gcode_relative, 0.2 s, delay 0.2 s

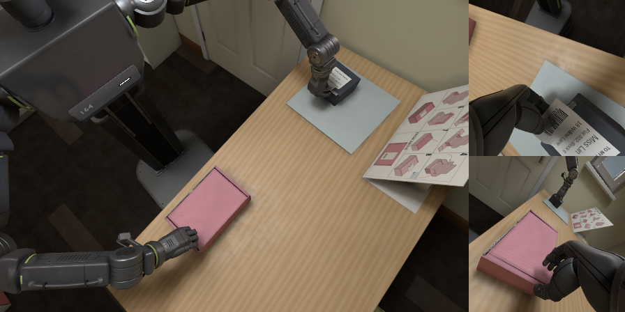R 480 -116 903, 2 0 -100, 9 100 0, 34, tips 12 16 104, 18 63 106, 3 62 105, -10 63 102, -23 65 92. L 410 586 870, 25 64 -72, 4 74 67, 0, tips 13 -33 105, 18 -45 105, 3 -46 105, -11 -41 102, -23 -43 92. Base. Camera 651 18 1669, -31 18 -93, 67 74 -8

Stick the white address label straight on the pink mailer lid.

T1 G91 G1 X0.3 Y0.9 Z-0.1 A0.0 B0.0 C0.0 S33.8
T2 G91 G1 X0.2 Y0.5 Z38.0 A-2.8 B1.2 C-3.8 S0.4
